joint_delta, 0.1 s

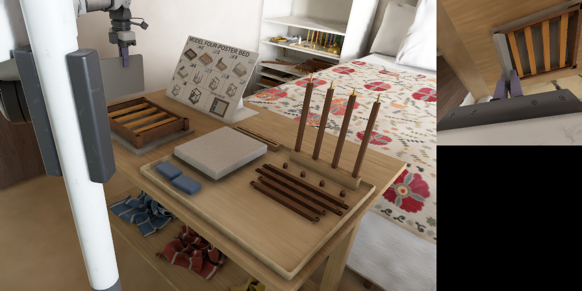R joints -36 103 104 45 72 90 28, 907 166 222, 0 1 -100, -59 -81 0, 7. Torso joints 665. Base. Camera -222 -400 571, 86 15 -49, 19 -98 5

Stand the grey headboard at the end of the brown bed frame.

R503480508467506490500493
